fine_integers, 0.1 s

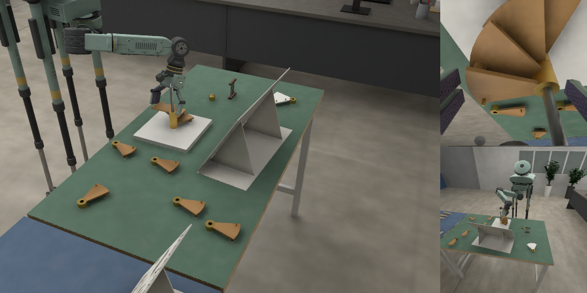R 718 -107 85, -4 -37 -93, 99 -13 0, 120. Base. Camera 1643 -1233 947, -42 70 -58, 85 52 1
71776,-10680,8536,21502,18830,-4115,11975,0,0,0

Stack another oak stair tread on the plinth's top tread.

71809,-10477,9236,21513,18840,-4120,11977,1,0,0
